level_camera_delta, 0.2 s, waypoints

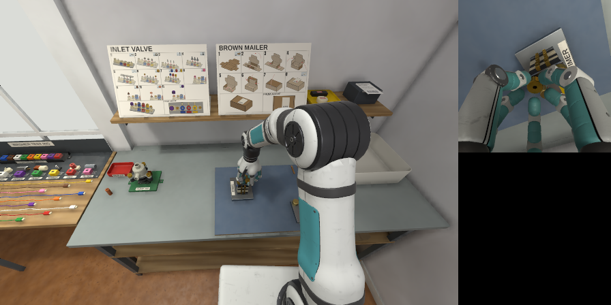R 90 705 525, 0 100 0, -19 0 98, 28, tips 0 -22 146, 21 -7 147, 13 17 146, -13 18 146, -21 -7 147. Base. Camera 857, 0 71 71, 100 0 0

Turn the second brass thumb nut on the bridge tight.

R500500500500449500499t500500500i500500500m500500500r500499500l500500499 B500500500
